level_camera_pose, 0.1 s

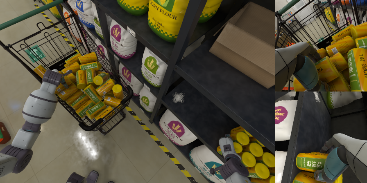R 555 883 82, 67 74 -2, -2 4 100, 51, tips 21 21 153, 30 92 155, 6 91 155. L -537 908 539, -1 100 4, 70 3 -71, 83, tips 21 -7 153, 30 -109 154, 6 -110 154. Base. Camera 1675, 1 89 46, 100 -2 0
R639721271567574498498504600051t500500500i500500500m500500500 L366727385499600504570503429083t500500500i500500500m500500500 B500500500

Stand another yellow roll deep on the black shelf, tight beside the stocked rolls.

R639722270567574498498505600036t502523496i500486498m500493498 L366728385499600504570503429083
